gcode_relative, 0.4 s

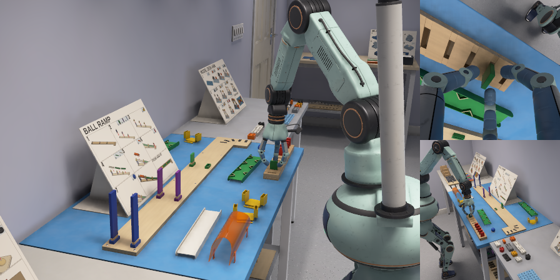R 286 -359 55, 0 0 -100, 0 100 0, 35, tips 0 -25 147, 22 13 147, -22 13 147. Base. Camera -7 1372 679, 28 -91 -30, -95 -30 2

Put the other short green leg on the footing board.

G91 G1 X-0.4 Y0.1 Z-5.9 A0.0 B0.0 C0.0 S33.2
M100 (thumb) 0.0 2.5 0.0
M100 (index) -1.8 -0.9 0.0
M100 (middle) 2.4 -0.9 0.0
